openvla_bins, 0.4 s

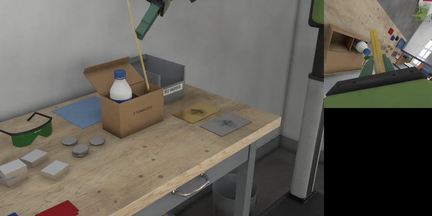R -63 -223 1160, -51 85 -16, 7 -14 -99, 33. Camera 593, 0 -91 -41

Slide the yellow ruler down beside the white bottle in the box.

120 122 142 174 53 142 1
